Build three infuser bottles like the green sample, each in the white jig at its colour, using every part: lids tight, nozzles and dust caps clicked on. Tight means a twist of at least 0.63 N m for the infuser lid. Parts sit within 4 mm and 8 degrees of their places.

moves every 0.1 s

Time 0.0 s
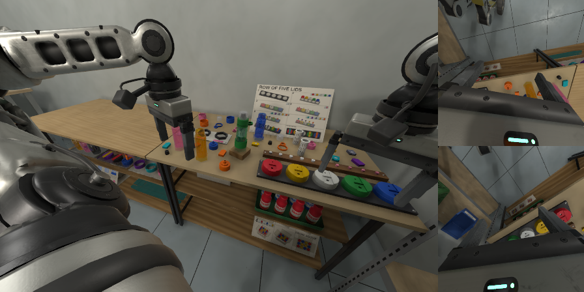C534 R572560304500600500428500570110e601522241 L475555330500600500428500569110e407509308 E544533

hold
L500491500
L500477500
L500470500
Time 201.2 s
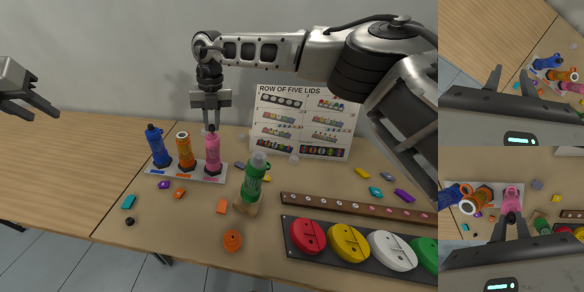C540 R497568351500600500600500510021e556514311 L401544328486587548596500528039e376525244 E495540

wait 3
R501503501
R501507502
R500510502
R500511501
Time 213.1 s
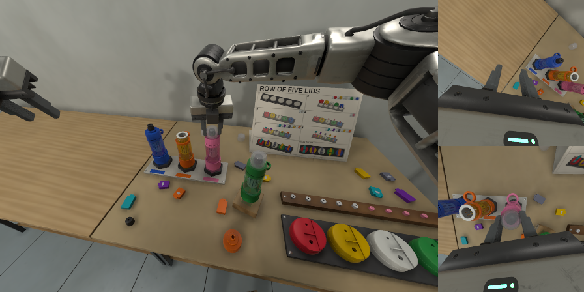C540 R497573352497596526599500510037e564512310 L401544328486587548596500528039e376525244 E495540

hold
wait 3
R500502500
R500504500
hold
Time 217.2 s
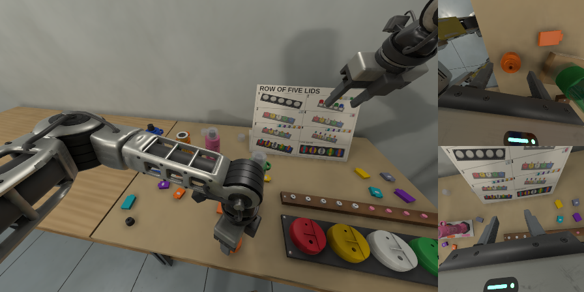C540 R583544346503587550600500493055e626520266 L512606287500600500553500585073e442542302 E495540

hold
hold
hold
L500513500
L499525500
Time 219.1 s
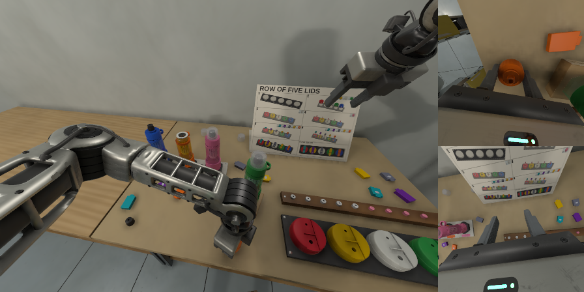C540 R583544346503587550600500493055e626520267 L512619287500600500553500585049e443547301 E495540

hold
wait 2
L495488508500496500500
L490475518500492500500
L482468530500487500500
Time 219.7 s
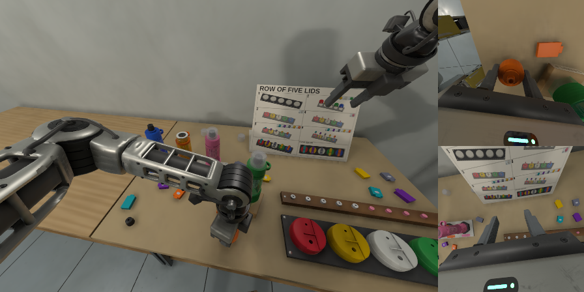C540 R583544346503587550600500493055e626520266 L509611293500600500546500589049e440544302 E495540

L476467539500483500500
L473466544500481500500
L472466546500480500500
L473465546500480500500
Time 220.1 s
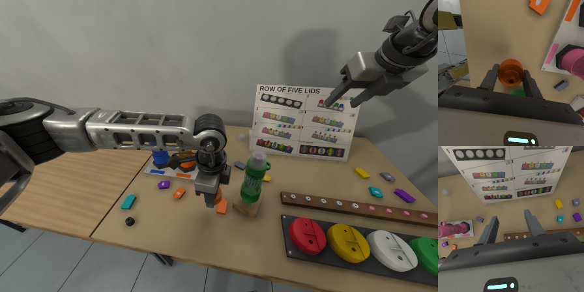C540 R583544346503587550600500493055e626520266 L497596312500600500517500598049e427536300 E495540

L473465545500480500500
L473466545500480501500
L473466545500481501500
L473466545501481500500
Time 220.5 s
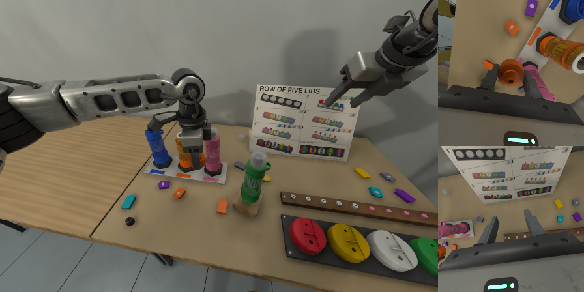C540 R583544346503587550600500493055e626520266 L485581332500600499488501599049e422529298 E495540

L472467546501480500500
L472469546500480500500
L474472544500481500500
L479485535501485501500
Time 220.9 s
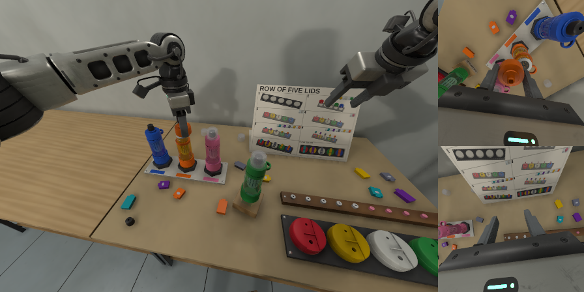C540 R583544346503587550600500493055e626520266 L473568351501600499459501591049e424523298 E495540

L485498525501489501500
L492503513501494501500
L498502504
hold
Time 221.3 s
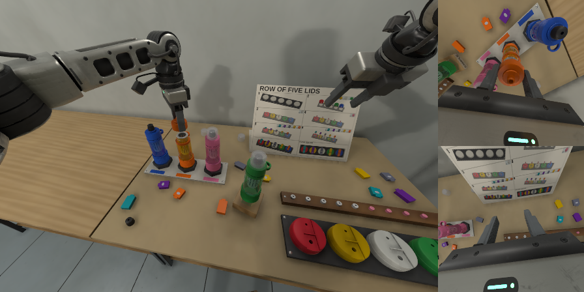C540 R583544346503587550600500493055e626520267 L470569356500600500452500588049e427523299 E495540

hold
hold
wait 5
L500507501
L501514501
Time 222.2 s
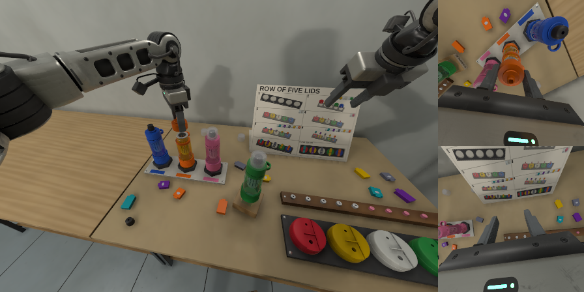C540 R583544346503587550600500493055e626520267 L470570356500600500453500588049e427523299 E495540

L501516501
L500513500
L500510500
L500508500
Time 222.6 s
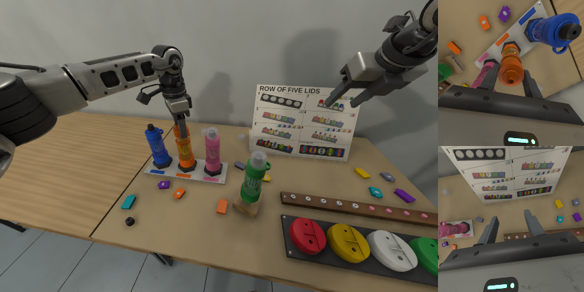C540 R583544346503587550600500493055e626520267 L470576356500600500453500588049e427526299 E495540

L500504500
L499502500
L500503500
L500506499
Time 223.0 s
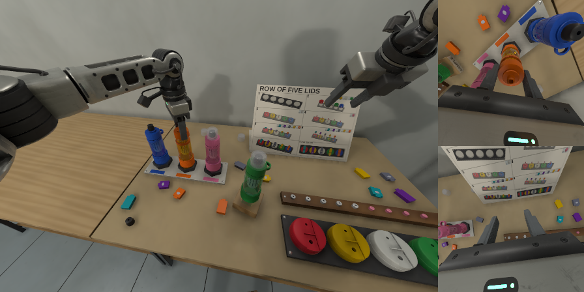C540 R583544346503587550600500493055e626520267 L470578356500600500453500588049e426527299 E495540

hold
hold
hold
L500503501
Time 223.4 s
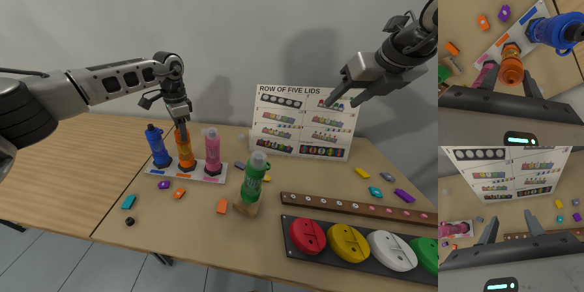C540 R583544346503587550600500493055e626520266 L470579356500600500453500588049e426527299 E495540

L500506501
L500505500
L500503500500502500500
L500503500500514500500
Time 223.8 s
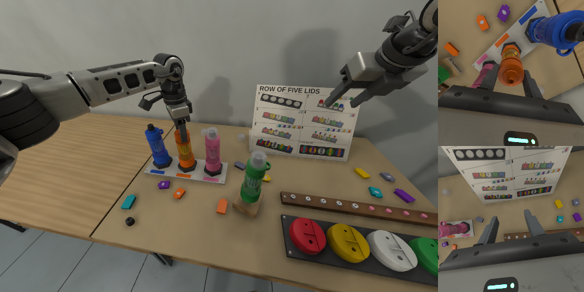C540 R583544346503587550600500493055e626520267 L470580356500600500456500590049e426528299 E495540

L500503500500529500500
L500503500500543500500
L500503500500553500500
L500503500500557500500
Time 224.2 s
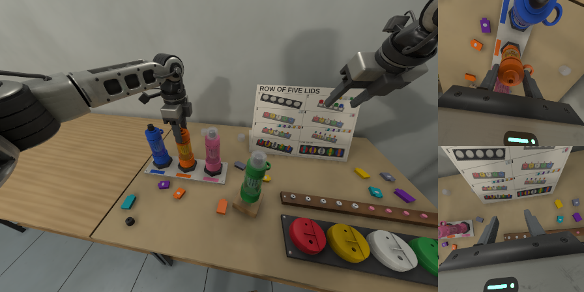C540 R583544346503587550600500493055e626520267 L470580356500600500521500598049e426528299 E495540

L500503500500558500500
L501503500500558500500
L501503500500558500500
L501503500500558500500
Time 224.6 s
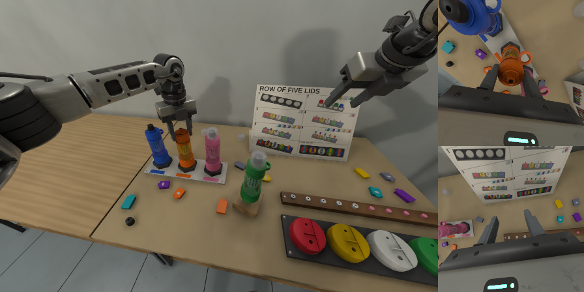C540 R583544346503587550600500493055e626520267 L470580356500600500588500547049e426529299 E495540

L500503500500558500500
L500503500500557500500
L501503500500557500500
L501503500500558500500
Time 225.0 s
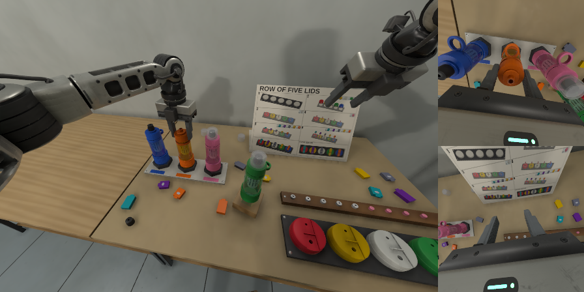C540 R583544346503587550600500493055e626520267 L470580356500600500593500464049e426530299 E495540

L501503500500558500500
L501503500500558500500
L501502500500558500500
L500502500500558500500
